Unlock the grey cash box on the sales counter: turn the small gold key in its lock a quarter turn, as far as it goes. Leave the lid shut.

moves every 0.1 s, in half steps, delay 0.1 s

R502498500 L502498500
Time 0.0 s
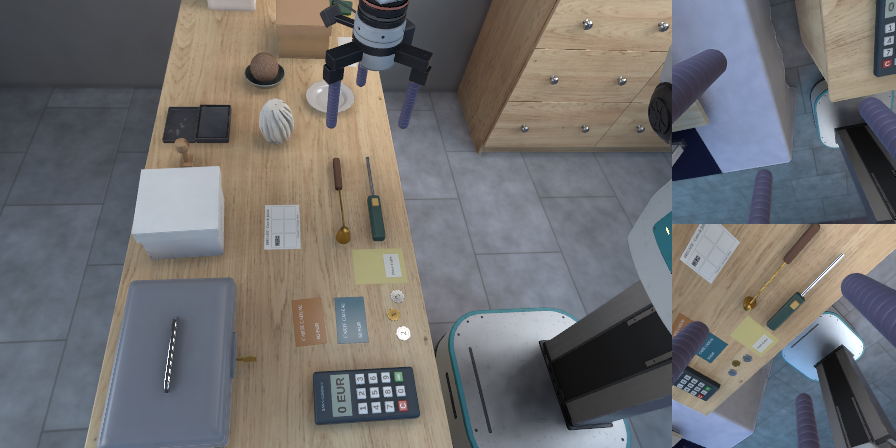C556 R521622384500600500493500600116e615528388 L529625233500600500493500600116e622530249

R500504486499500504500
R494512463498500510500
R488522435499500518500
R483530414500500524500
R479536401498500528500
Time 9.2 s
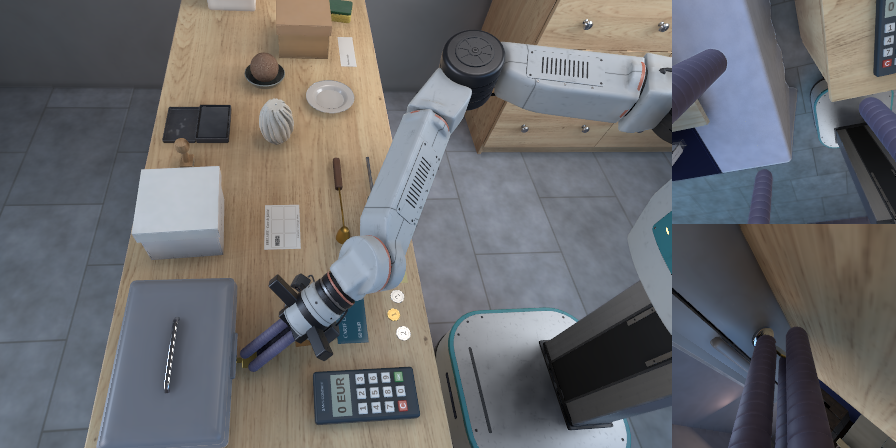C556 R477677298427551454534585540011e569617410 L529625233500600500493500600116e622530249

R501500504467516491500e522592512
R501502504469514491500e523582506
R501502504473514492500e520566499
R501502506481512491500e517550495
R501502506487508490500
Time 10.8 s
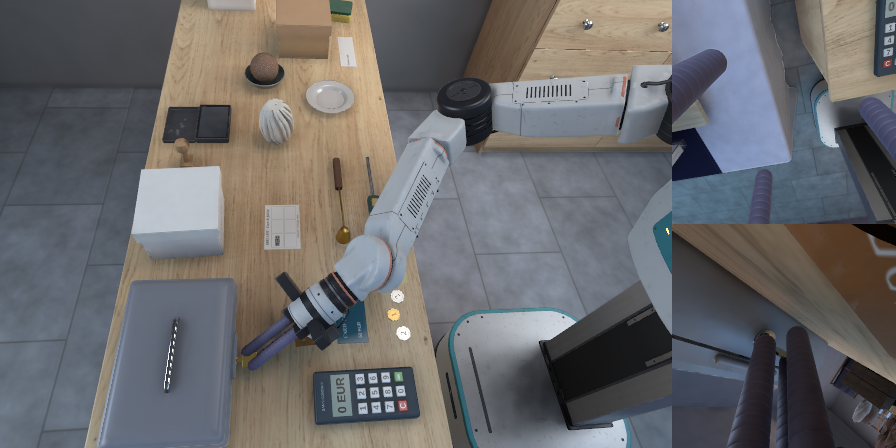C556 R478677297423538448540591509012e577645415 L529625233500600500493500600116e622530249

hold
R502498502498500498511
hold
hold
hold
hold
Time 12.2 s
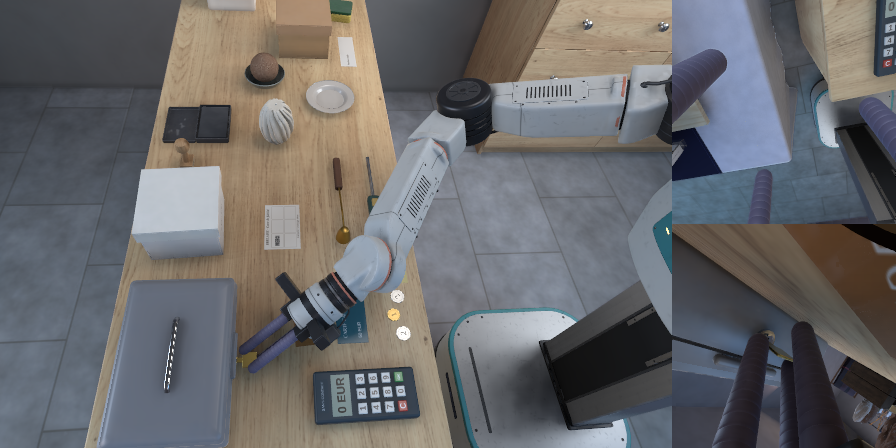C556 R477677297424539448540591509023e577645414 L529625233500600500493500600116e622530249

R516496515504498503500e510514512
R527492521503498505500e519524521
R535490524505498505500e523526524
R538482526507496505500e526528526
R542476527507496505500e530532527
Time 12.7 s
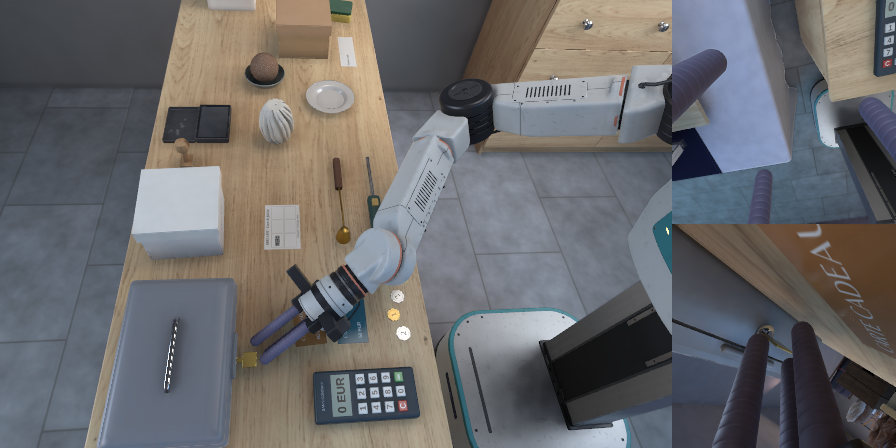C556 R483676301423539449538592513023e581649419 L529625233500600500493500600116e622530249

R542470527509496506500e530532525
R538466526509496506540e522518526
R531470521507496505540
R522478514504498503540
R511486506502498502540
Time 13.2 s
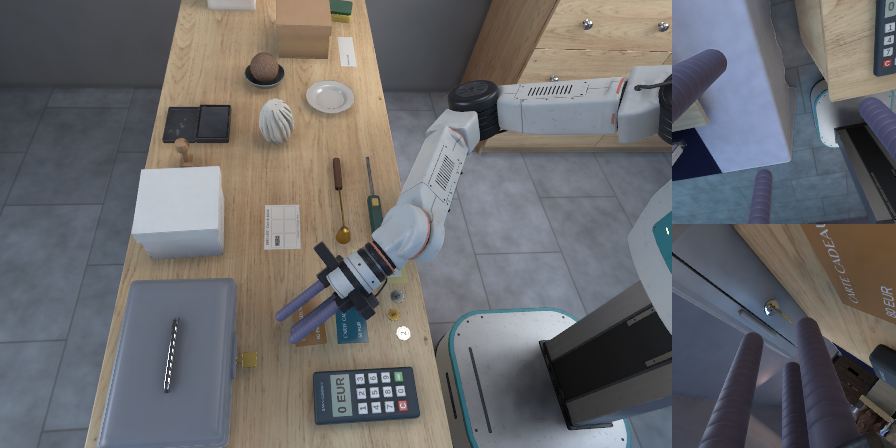C556 R493669308424539448533592521045e587654427 L529625233500600500493500600116e622530249

R504494501500500502540
R502498500500500500533
R502498500
hold
hold
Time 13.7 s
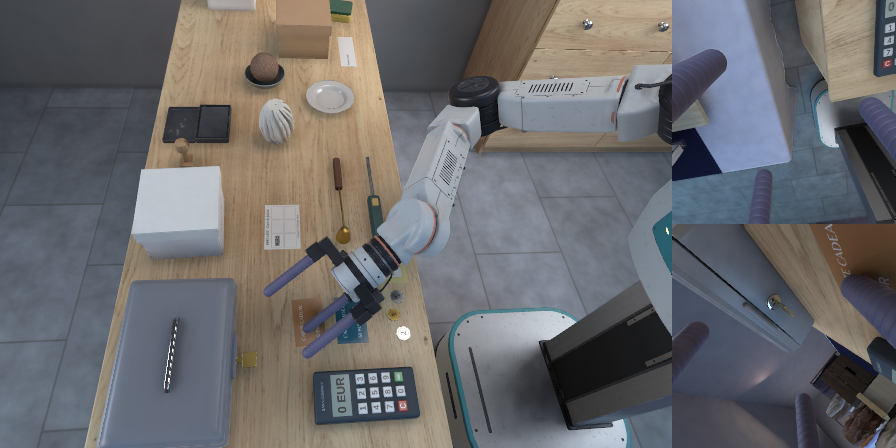C556 R494667309424539448532592522116e587653429 L529625233500600500493500600116e622530249

hold
hold
hold
hold
hold
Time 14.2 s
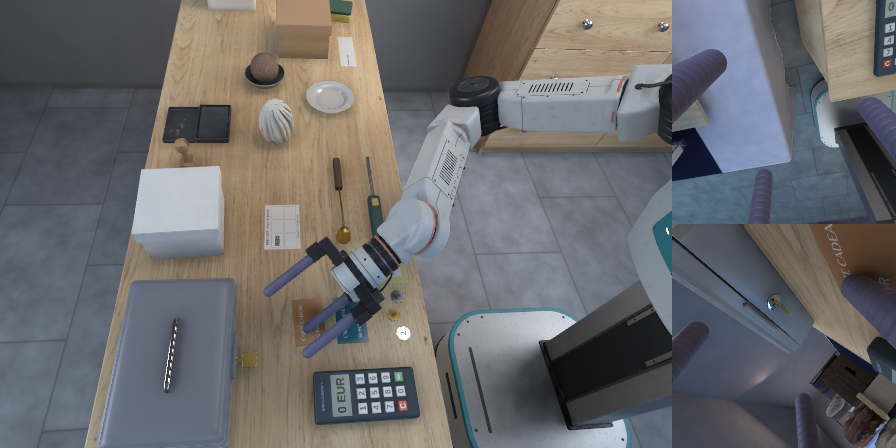C556 R494667309424539448532592522116e587653429 L529625233500600500493500600116e622530249

hold
hold
hold
hold
hold
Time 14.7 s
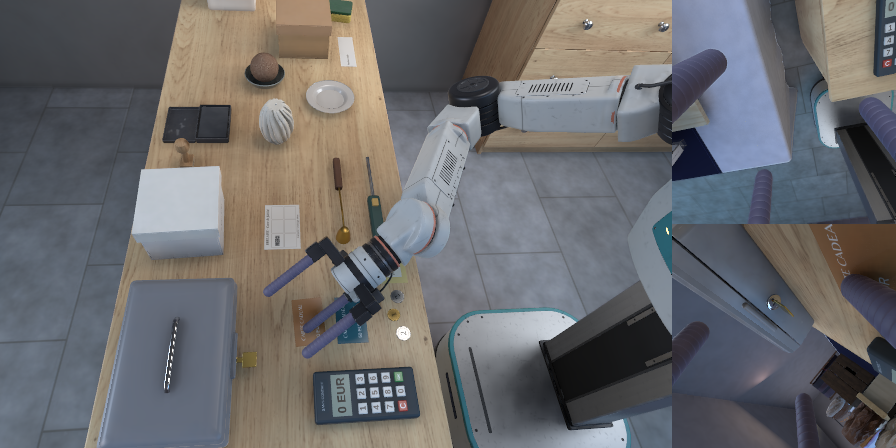C556 R494667309424539448532592522116e587653429 L529625233500600500493500600116e622530249

done
